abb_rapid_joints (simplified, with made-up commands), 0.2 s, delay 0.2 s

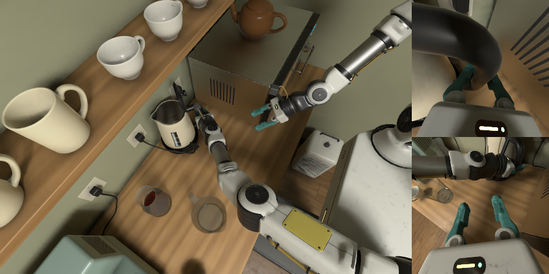R joints 76 51 63 144 -26 -18 135, 423 -124 265, 65 50 -57, 61 -79 0, 41. L joints 1 107 69 43 -4 -3 97, 671 -137 124, 68 -59 -44, -66 -75 -3, 13. Torso joints 871. Camera 354 248 837, 29 -36 -89, -86 -51 -7
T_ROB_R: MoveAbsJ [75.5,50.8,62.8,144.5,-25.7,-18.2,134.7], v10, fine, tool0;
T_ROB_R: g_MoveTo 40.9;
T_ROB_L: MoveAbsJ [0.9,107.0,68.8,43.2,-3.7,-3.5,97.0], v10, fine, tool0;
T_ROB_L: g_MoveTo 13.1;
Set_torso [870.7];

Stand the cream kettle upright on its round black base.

T_ROB_R: MoveAbsJ [75.9,50.6,63.0,144.8,-25.8,-18.2,134.7], v10, fine, tool0;
T_ROB_L: MoveAbsJ [1.1,106.3,67.8,44.2,-3.5,-4.6,96.8], v20, fine, tool0;
T_ROB_L: g_MoveTo 0.2;
